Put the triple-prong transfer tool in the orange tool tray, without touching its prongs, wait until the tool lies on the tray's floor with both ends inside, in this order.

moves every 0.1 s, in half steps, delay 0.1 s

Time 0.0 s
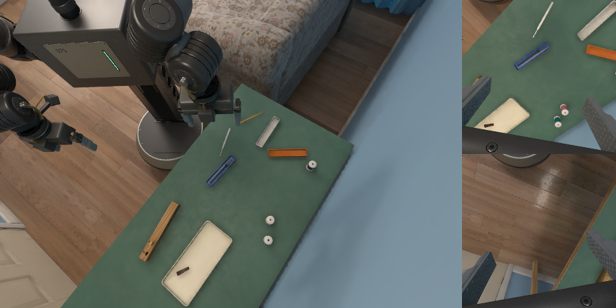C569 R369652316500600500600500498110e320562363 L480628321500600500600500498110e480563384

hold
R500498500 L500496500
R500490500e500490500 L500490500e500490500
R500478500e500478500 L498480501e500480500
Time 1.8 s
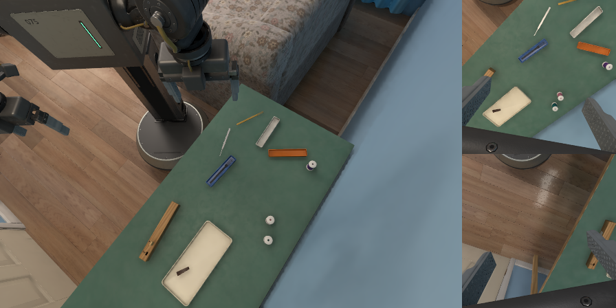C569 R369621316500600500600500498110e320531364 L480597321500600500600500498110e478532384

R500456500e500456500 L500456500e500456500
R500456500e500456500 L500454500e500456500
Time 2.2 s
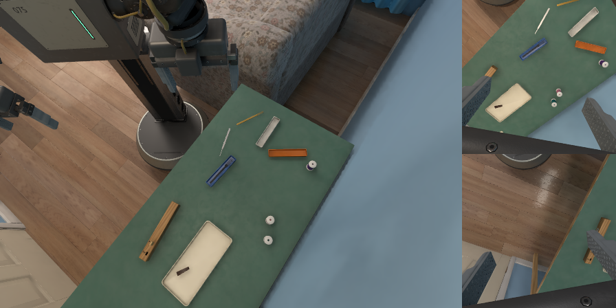C569 R369612316500600500600500498110e320522364 L480588321500600500600500498110e478523384

R498458501e500456500 L500458500e503456501
R498456501e500456500 L500456500e500456500
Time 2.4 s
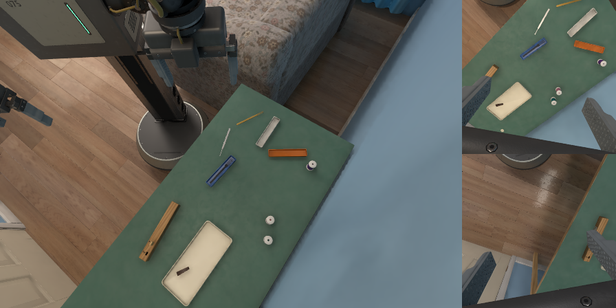C569 R369607316500600500600500498110e320517364 L480583321500600500600500498110e478518384

R500456500e500456500 L500456500e500456500
R500456500e500456500 L500454500e500456500
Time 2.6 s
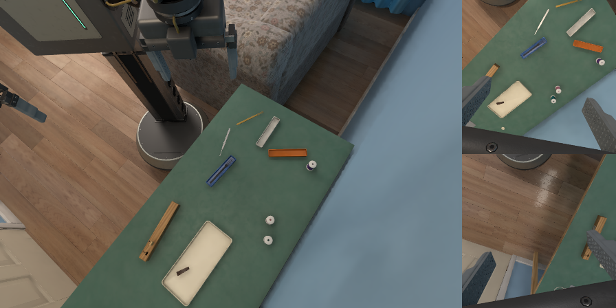C569 R369603316500600500600500498110e320513364 L480579321500600500600500498110e478514384

R500458500e499456498 L500456500e503456501
R500462500e501456497 L500462500e507458500
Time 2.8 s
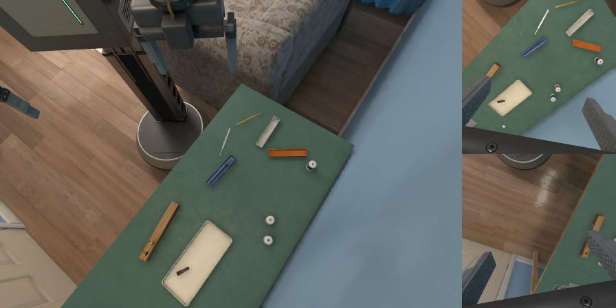C569 R369599316500600500600500498110e320508364 L480574321500600500600500498110e478509384

R500470500e501462494 L498472501e510466500
R500482500e499476496 L500482500e507478500
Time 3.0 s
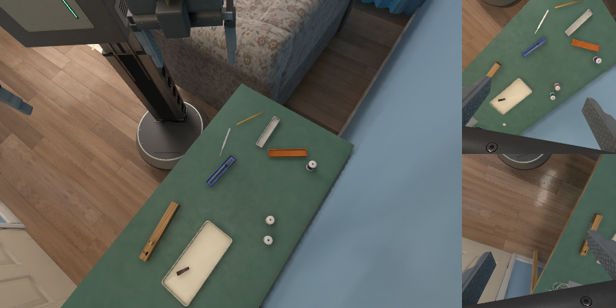C569 R369595316500600500600500498110e320504363 L480571321500600500600500498110e479506384

L500492500
R498498501
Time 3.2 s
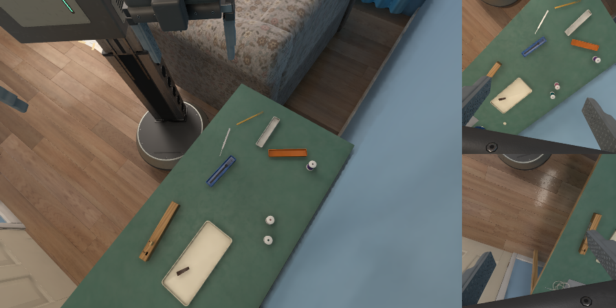C569 R369594316500600500600500498110e320503363 L480570321500600500600500498110e480504384

hold
hold
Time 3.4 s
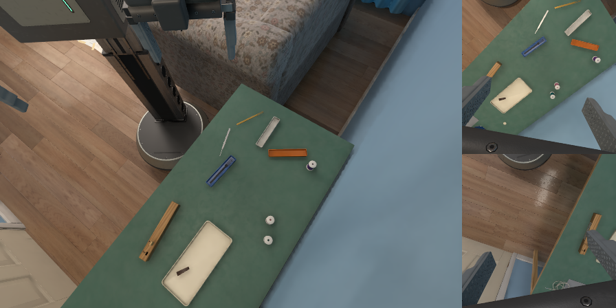C569 R369594316500600500600500498110e320503363 L480570321500600500600500498110e480505384

hold
hold
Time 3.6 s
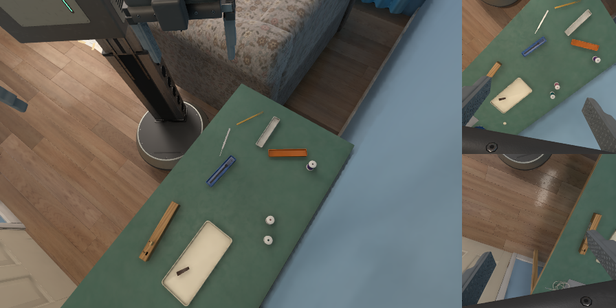C569 R369593316500600500600500498110e320503363 L480569321500600500600500498110e480505384

hold
L503504501
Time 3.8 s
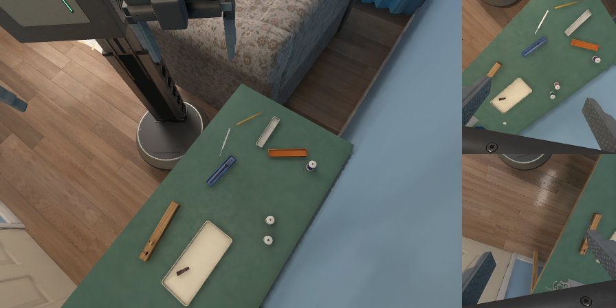C569 R369593316500600500600500498110e320503363 L480569321500600500600500498110e480505384

L508510502
L516518502498500501500
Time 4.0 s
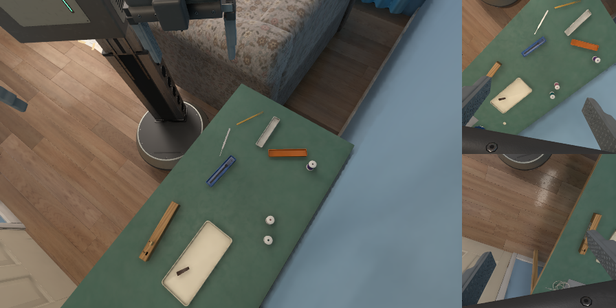C569 R369593316500600500600500498110e320503363 L481570321500600500600500498110e481505384

L521526503
L527536504498502504500
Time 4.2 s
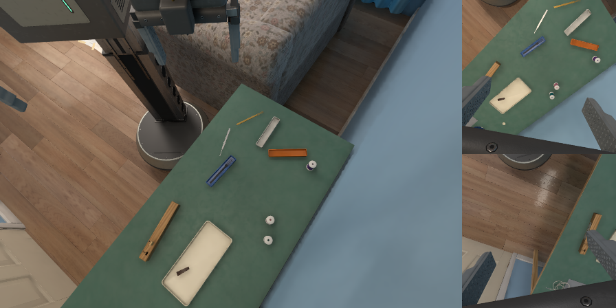C569 R369593316500600500600500498110e320503363 L483573321500600499600500498110e483507385

L532544505498502504500
L535554505496502505500
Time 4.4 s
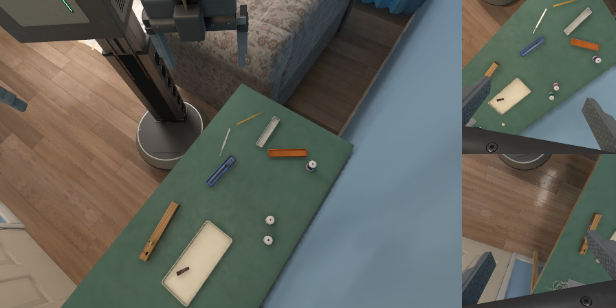C569 R369593316500600500600500498110e320503363 L486577321498600499600502497110e487510386

L535562505496502505500e561550512
L533570506495502506500e567560513
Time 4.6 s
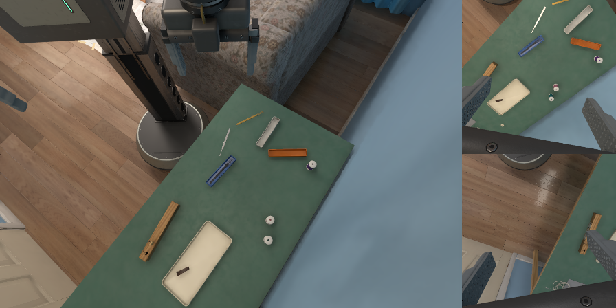C569 R369593316500600500600500498110e320503363 L489583322496600497600504496110e493514387

R500500500 L533580506493502507500e569568516
L528586505491504508500e568574519
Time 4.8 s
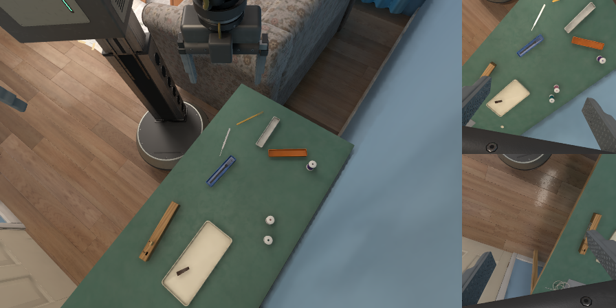C569 R369593316500600500600500498110e320503363 L493591322494600495600506496110e500521389

L522594504491504508500e567584520
L515600504490502510500e566594523
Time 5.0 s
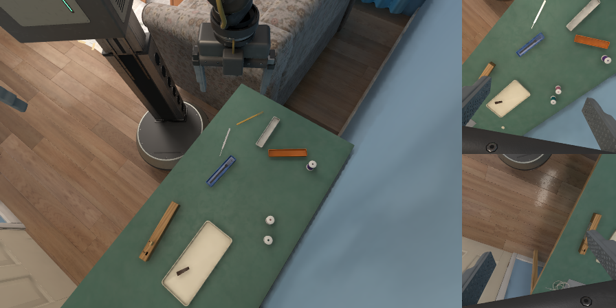C569 R369593316500600500600500498110e320503363 L495601323490599492599509494110e507529390

L507606503486502512500e563604525
L499608498483504511500e560612527
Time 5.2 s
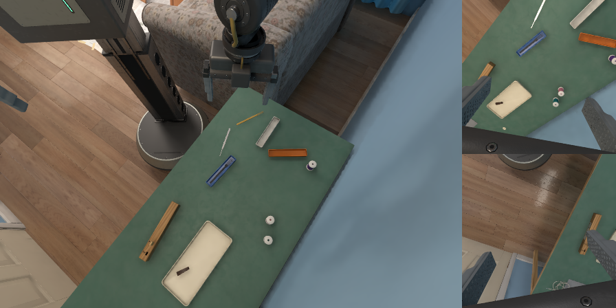C569 R369593316500600500600500498110e320503363 L496611323486598488599513493110e514539393

L493612493479506512500e554622529
L488614482473510511500e546632529
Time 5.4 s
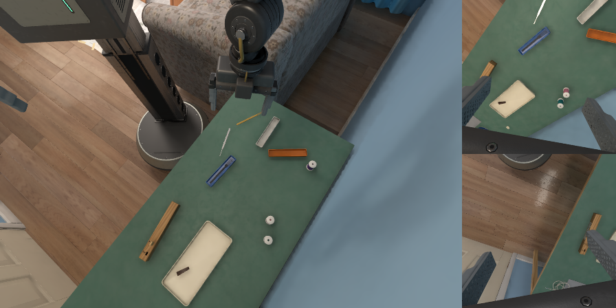C569 R369593316500600500600500498110e320503363 L495626322481596480598517489110e519551396

L486612473468512507500e537634533
L481612469465510505500e526646535
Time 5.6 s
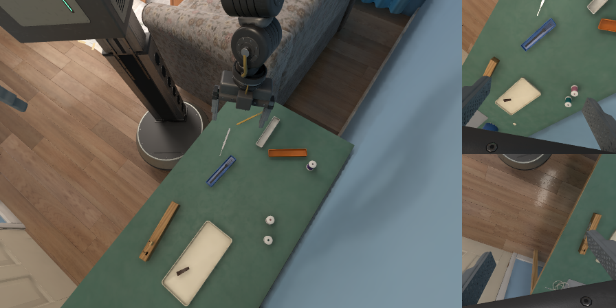C569 R369593316500600500600500498110e320503363 L494635320478594473597518484110e523565398

L475606466463508503500e516650535
L468602466465504502500e502654532
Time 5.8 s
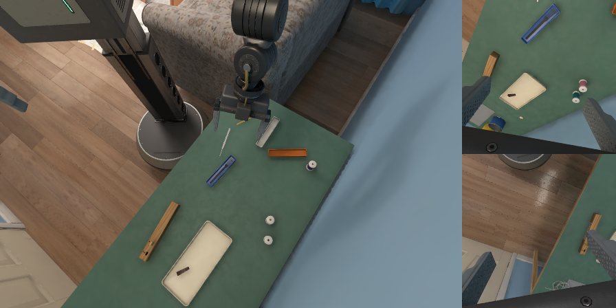C569 R369593316500600500600500498110e320503363 L492645317476589462596517479110e525579402

L465598470466500499500e490650536
L463588470466494499500e478652539
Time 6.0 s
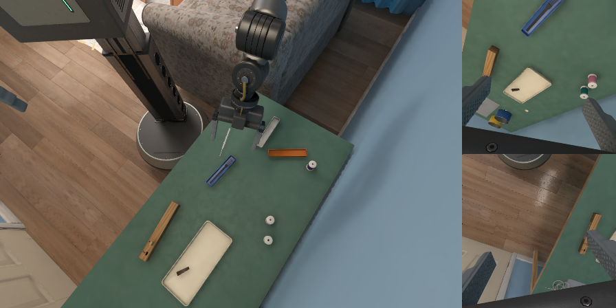C569 R369593316500600500600500498110e320503363 L489656313475584452596515476110e524594405

L465576470466486496500e464650539
L475564466469474494500e454642536
